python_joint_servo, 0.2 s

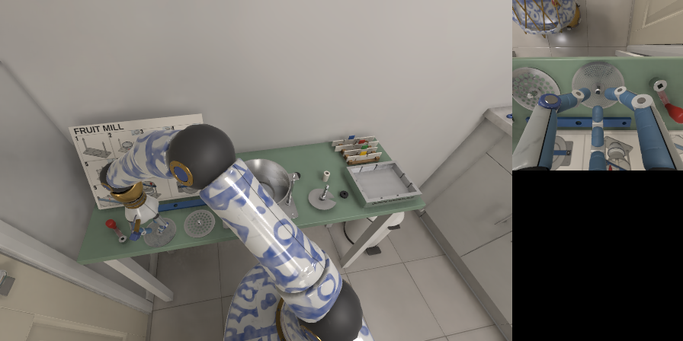R joints -39 44 14 87 -12 51 -1, 403 395 874, -2 -1 -100, 52 85 -2, 26, tips 0 -21 147, 18 11 147, -18 11 147. Torso joints 528. Base. Head -11 50. Camera 16 137 1548, 63 -12 -77, -19 -98 0
arm.servo_j([-0.680, 0.769, 0.252, 1.525, -0.215, 0.892, -0.022])
arm.gripper.move(0.026)
arm.move_thumb(0.000, -0.021, 0.147)
arm.move_index(0.018, 0.011, 0.147)
arm.move_middle(-0.018, 0.011, 0.147)
torso.move(0.528)
base.move(0.000, 0.000, 0.000)
head.move(-0.190, 0.873)

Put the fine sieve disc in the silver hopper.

arm.servo_j([-0.682, 0.780, 0.249, 1.534, -0.219, 0.863, -0.020])
